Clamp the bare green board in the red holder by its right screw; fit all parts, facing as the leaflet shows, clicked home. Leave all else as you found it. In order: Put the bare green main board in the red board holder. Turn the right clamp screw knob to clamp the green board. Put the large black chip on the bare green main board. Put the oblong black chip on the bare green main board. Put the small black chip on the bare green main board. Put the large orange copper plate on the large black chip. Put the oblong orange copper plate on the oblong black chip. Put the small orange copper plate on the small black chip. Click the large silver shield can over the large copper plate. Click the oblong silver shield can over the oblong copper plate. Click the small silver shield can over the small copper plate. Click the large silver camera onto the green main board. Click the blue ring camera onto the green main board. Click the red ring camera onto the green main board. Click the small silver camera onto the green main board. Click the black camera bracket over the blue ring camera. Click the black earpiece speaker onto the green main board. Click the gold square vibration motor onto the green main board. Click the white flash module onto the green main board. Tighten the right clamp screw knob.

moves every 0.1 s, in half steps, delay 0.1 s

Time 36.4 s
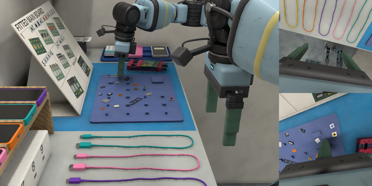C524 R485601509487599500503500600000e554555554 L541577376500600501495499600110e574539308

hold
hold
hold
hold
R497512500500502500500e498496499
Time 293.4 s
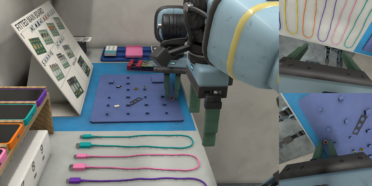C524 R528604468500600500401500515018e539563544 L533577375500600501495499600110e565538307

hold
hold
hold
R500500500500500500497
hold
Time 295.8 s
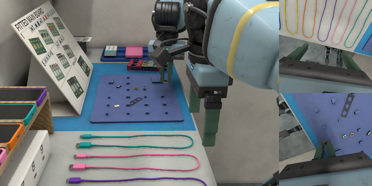C524 R523597487500600500401500515012e548559555 L533577375500600501495499600110e565538307

R473500614
R472500616
R470500614
R471500613500502500500
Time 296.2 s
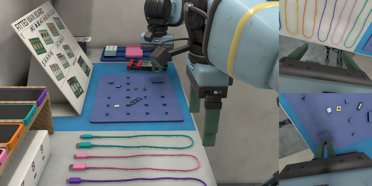C524 R517597512500600500401500515012e564558569 L533577375500600501495499600110e565538307

R472500608
R473500604
R476500594
R480502579
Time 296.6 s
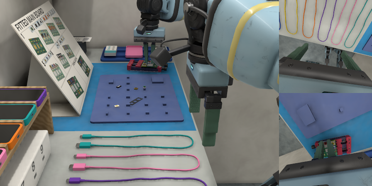C524 R511597535500600499401500516012e575557575 L533577375500600501495499600110e565538307

R486510556
R491516537
R495512519
hold
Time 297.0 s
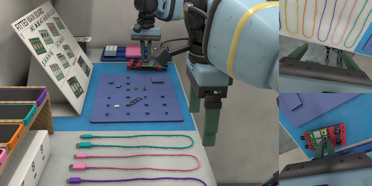C524 R508599546500600500401500516012e578557576 L533577375500600501495499600110e565538307

hold
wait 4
R500502500
R500504500
R500506500
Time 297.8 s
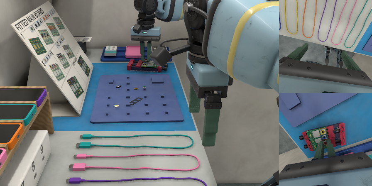C524 R508599546500600500401500516012e578557576 L533577375500600501495499600110e565538307

R500506500
R500504500
R500504500
hold
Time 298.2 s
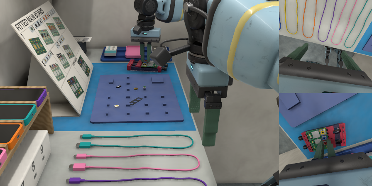C524 R508600546500600500401500516012e578557576 L533577375500600501495499600110e565538307

hold
hold
R500500500500500500497
R500502500500500500505
hold
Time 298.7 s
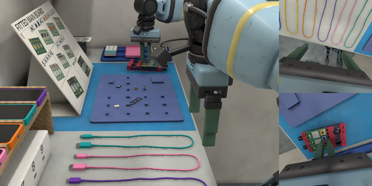C524 R508601546500600500401500516012e578557576 L533577375500600501495499600110e565538307

hold
hold
R500498500500500500508
R500486500e496490499
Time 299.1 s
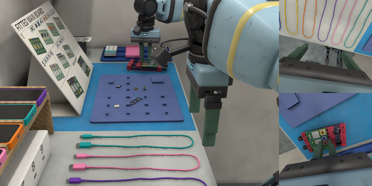C524 R508601546500600500401500516024e578557576 L533577375500600501495499600110e565538307

R500476500
R500480500
hold
hold
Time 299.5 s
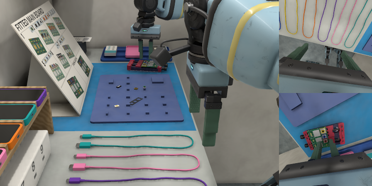C524 R508598546500600500401500516025e578556576 L533577375500600501495499600110e565538307

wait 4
R500500500500500500475
hold
hold
hold
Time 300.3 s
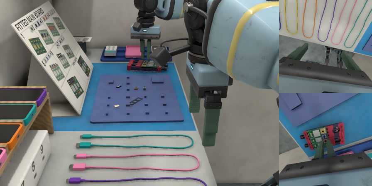C524 R508597546500600500401500516011e578556576 L533577375500600501495499600110e565538307

R500504500
R500508500
R500512500
R500512500
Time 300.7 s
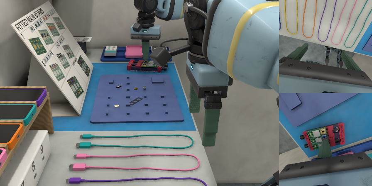C524 R508598546500600500401500516000e578556576 L533577375500600501495499600110e565538307

R500510500
R500510500
R500514500
R500520500
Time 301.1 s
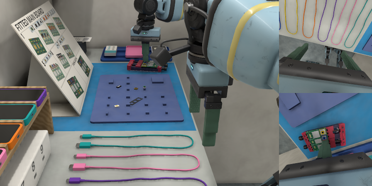C524 R508600546499600500401499516000e578556576 L533577375500600501495499600110e565538307

R502524501
hold
hold
hold
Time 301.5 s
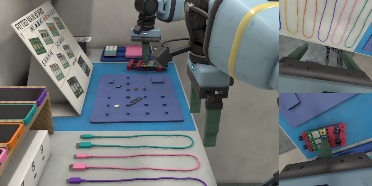C524 R508600546499600500401499516000e579556576 L533577375500600501495499600110e565538307

R500506500
R500490497500500497520
R499480492
R499476489
R499484492
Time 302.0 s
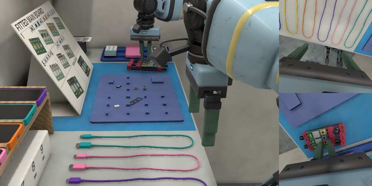C524 R508599546500600500401500516015e578556576 L533577375500600501495499600110e565538307

hold
hold
hold
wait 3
R499500466500496500513
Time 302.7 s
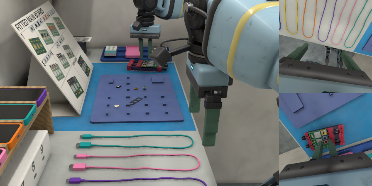C524 R508596544500600500401500516020e577556576 L533577375500600501495499600110e565538307

R498498429500492500500
R497496401500488500500
R497496388500488500500e442500469
R498496383500486500500e433498459
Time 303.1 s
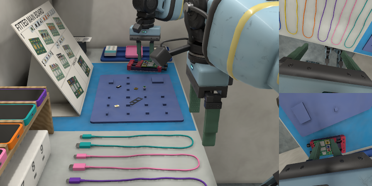C524 R507596531500600500401500511033e571557573 L533577375500600501495499600110e565538307

R497496382500486500500e431502455
R498498383500486500500e429508448
R497496388500486500500e429504441
R497496401500488500500e440500444
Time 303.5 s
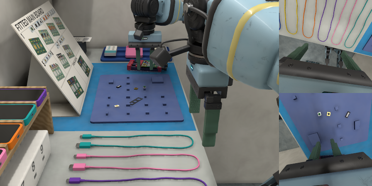C524 R507595506500600500400500500033e556558563 L533577375500600501495499600110e565538307

R499500418500490500500
R499508440
R500514462498496499500
R499512482498498499500
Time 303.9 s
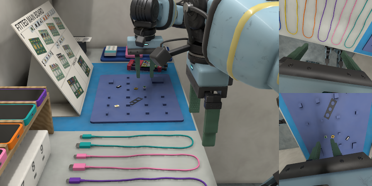C524 R507595488500600501400500493033e545558552 L533577375500600501495499600110e565538307

hold
hold
hold
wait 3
R499518507500502500482
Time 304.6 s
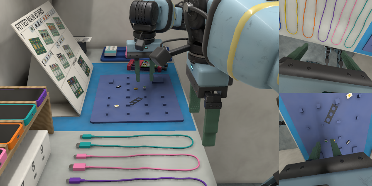C524 R507597485500600500400500492033e544559551 L533577375500600501495499600110e565538307

R500534513500504500500
R500536513500504500500
R501526506
R500514500
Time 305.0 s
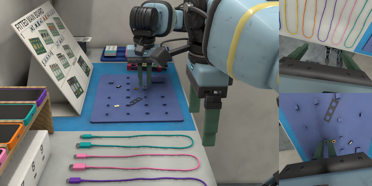C524 R507602487500600500400500495015e545561552 L533577375500600501495499600110e565538307

hold
hold
hold
R499500502500500500497
hold
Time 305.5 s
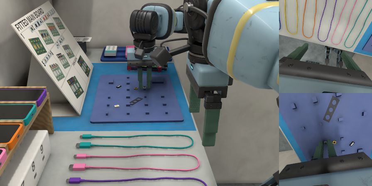C524 R507604487500600500400500495015e546562553 L533577375500600501495499600110e565538307

R500500500500500500497
hold
hold
hold
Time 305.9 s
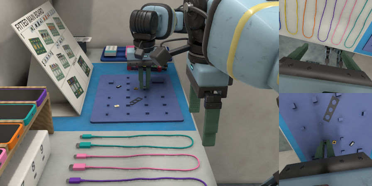C524 R507604487500600500400500495010e546562553 L533577375500600501495499600110e565538307

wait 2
R500496500
R500492500
R500488500
R500486500
R500490500
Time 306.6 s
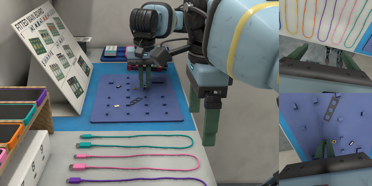C524 R507602487500600500400500495010e546562552 L533577375500600501495499600110e565538307

hold
hold
R500486523500502500500
R501472547500504500500
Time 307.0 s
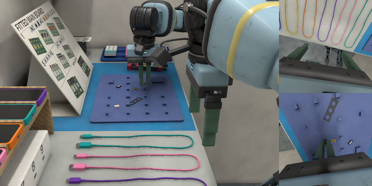C524 R507601487500600500400500495010e545561552 L533577375500600501495499600110e565538307

R503478577500506500500e545482549
R504492598500510500500
R504498611500512500500
R504498611500512500500
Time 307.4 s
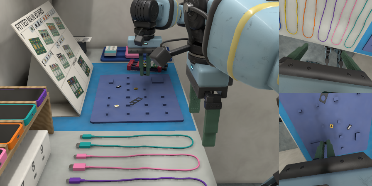C524 R507597503500600500400500500010e554558562 L533577375500600501495499600110e565538307

R504500611500512500500
R505500609500510500500
R505498606500510500500
R504500601501510498500
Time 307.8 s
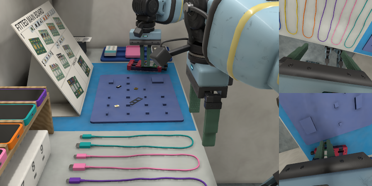C524 R508597524500600500400500507010e569557572 L533577375500600501495499600110e565538307

R504502588503510500500
R503502574502508501500e534488515
R502510552
R501514534500502500500
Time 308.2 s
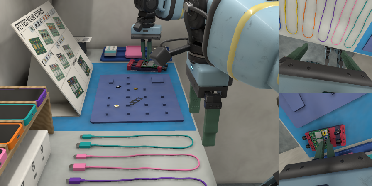C524 R509597546500600500401500515010e578556576 L533577375500600501495499600110e565538307

R500512516
R499504504
hold
hold
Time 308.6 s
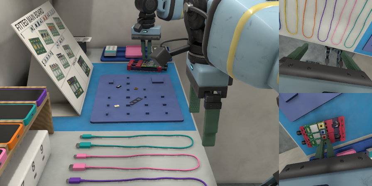C524 R509599551500600500401500516010e580556577 L533577375500600501495499600110e565538307

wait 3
R500502500
R500504500
R502506501
R502506501
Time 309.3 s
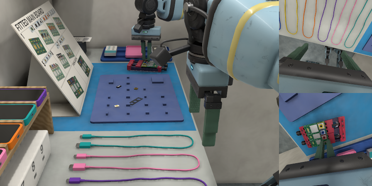C524 R509600551500600500401500516010e580556577 L533577375500600501495499600110e565538307

R500504500
R500504500
hold
hold
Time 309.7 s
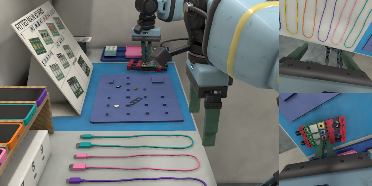C524 R509601551500600500401500516010e581556577 L533577375500600501495499600110e565538307

hold
R500500500500500500497
R500500500500500500505
hold
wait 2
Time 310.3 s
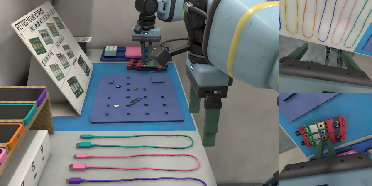C524 R509601551500600500401500516015e581556577 L533577375500600501495499600110e565538307

R500498500500500500508
R498486499
R498476499
R500482500
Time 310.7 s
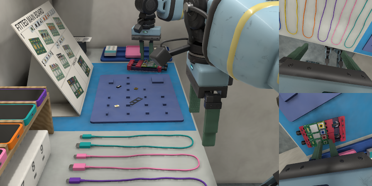C524 R509600551500600500401500516023e580556577 L533577375500600501495499600110e565538307

hold
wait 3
R500498500
hold
hold
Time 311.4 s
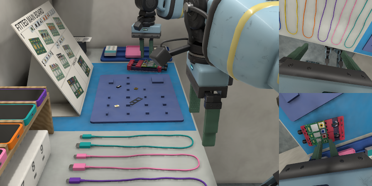C524 R509598551500600500401500516023e580555577 L533577375500600501495499600110e565538307

hold
R500502500500500500477
hold
R500500500
hold
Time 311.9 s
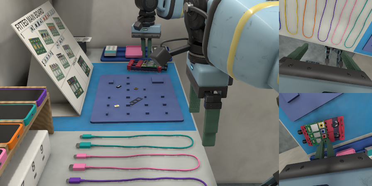C524 R509598551500600500401500516002e580556577 L533577375500600501495499600110e565538307

R500502500
R500508500
R500512500
R500512500
